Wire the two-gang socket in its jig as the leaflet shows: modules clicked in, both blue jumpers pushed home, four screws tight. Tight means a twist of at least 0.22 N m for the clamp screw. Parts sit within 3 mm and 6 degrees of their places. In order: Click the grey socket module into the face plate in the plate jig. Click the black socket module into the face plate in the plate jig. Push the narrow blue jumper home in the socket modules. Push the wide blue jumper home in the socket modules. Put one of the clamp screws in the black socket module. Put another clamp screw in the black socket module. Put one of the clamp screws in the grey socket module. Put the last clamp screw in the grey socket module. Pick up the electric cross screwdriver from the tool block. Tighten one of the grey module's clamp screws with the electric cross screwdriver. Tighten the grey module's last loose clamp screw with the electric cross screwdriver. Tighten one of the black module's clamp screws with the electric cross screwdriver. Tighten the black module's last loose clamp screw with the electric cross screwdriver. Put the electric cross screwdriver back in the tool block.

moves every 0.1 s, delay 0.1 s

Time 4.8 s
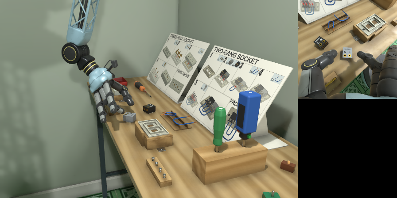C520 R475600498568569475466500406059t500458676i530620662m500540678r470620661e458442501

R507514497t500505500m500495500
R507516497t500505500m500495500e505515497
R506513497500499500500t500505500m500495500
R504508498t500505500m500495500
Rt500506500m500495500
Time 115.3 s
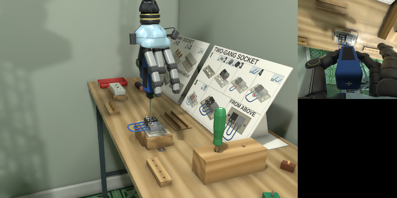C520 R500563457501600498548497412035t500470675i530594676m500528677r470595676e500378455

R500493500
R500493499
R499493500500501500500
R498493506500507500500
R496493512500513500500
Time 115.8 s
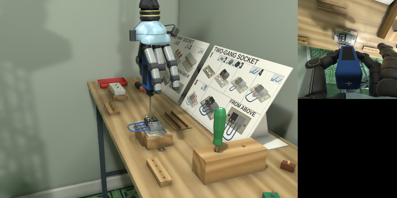C520 R499561457501600498548497412035t500470675i530594676m500528677r470595676e499376455

R496497513499515500500
R496500510499513500500
R498501506500507500500
hold
hold
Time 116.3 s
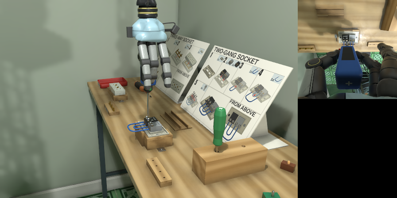C520 R498560462501600497529497404035t500470675i530594676m500528677r470595676e493375460

hold
hold
R500501499500501500500
R500503499
R500504500
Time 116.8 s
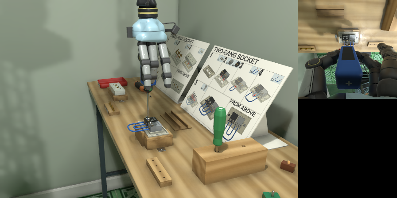C520 R498560462501600497528497404035t500470675i530594676m500528677r470595676e494375460

R500504501
R499504500
R500504499
R500505499
R500507500
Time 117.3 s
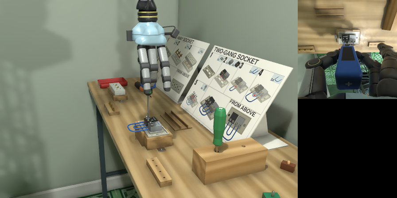C520 R498562462501600497528497404035t500470675i530594676m500528677r470595676e496378460

R499509500
R500510500
R499510499
hold
hold
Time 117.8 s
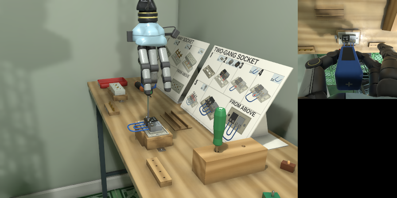C520 R498563462501600497528497404035t500471674i530594676m500529677r470595676e496378460

hold
hold
hold
hold
hold
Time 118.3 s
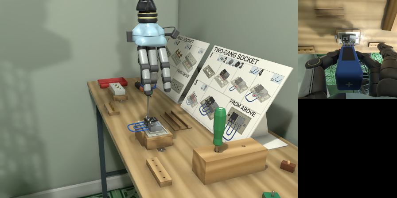C520 R498563462501600497528497404035t500471674i530594676m500529677r470595676e496379460

hold
hold
hold
hold
hold
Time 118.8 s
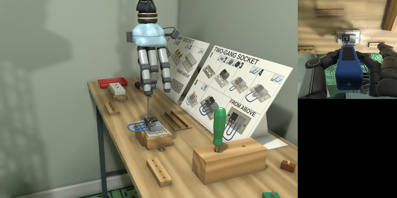C520 R498563462501600497528497404035t500471674i530594676m500529677r470595676e496379460

hold
hold
hold
hold
hold
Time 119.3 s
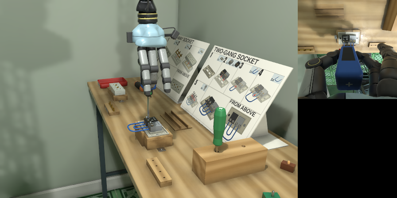C520 R498564462501600497528497404035t500471674i530594676m500529677r470595676e497379460

hold
R500506499500501500500
hold
hold
R499506500500495500500
